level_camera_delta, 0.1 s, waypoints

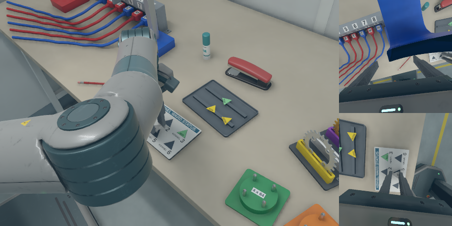R -108 631 523, 0 100 0, -77 0 -64, 24. L -238 409 862, 0 100 0, 58 0 -81, 128. Camera 670, -8 74 66, 99 11 0

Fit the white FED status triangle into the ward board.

R496511497500494500498 L500500500500500500500
